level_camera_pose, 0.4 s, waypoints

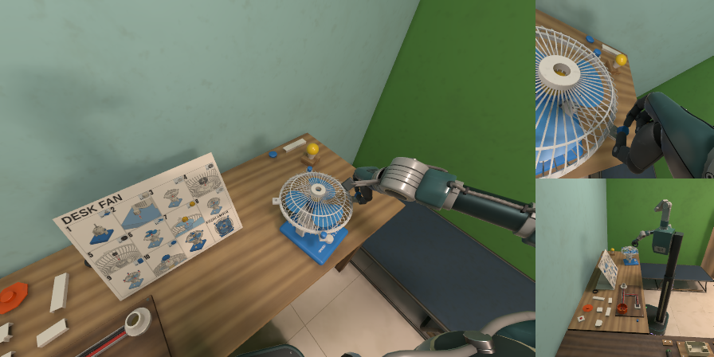R 273 528 393, 9 100 1, -4 0 100, 4, tips 21 33 107, 18 59 107, 6 45 62, -10 43 56, -22 41 51. Base. Camera 723, 0 75 66, 100 0 0
R568632348509600501496500600004t500500500i500500500m500500500r500500500l500500500 B500500500

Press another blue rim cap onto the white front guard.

R567632348509600500496500600000t500512494i502489493
